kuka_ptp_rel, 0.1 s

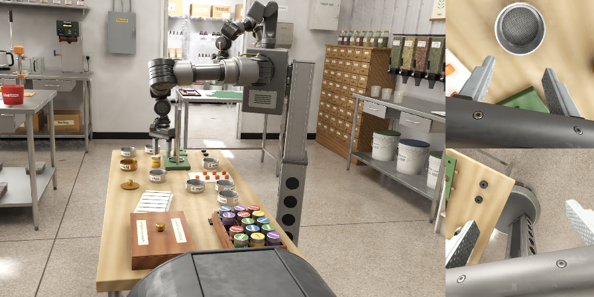R joints 165 54 -147 144 -68 30 -167, 319 -381 383, 0 0 -100, -48 -88 0, 110. L joints 89 35 -110 111 -71 -8 52, 461 244 118, 0 0 -100, 92 -39 0, 60. Torso joints 816. Base. Camera -62 1897 625, 15 -95 -26, -98 -17 6

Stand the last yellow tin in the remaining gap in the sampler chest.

L: PTP_REL {A1 -0.25, A2 -3.43, A3 0.69, A4 -3.40, A5 -0.35, A6 0.99, A7 0.24}
